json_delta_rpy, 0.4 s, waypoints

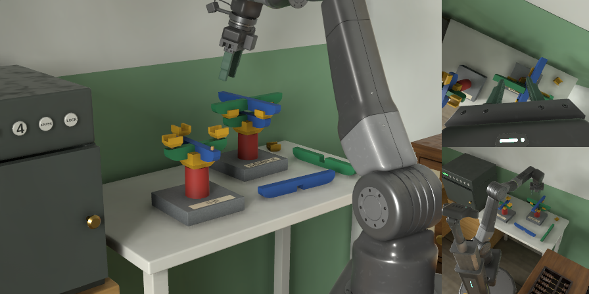R 557 -372 1036, 28 2 -96, 6 -100 0, 47. Base. Camera -103 1054 1310, 41 -87 -28, -90 -43 -1

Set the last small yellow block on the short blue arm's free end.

{"arm": {"position": {"x": -14.9, "y": -135.5, "z": -57.0}, "rotation": {"roll": -0.4, "pitch": 3.8, "yaw": 20.4}}, "base": {"forward": -0.1, "left": 0.1, "turn_left": 0.0}}
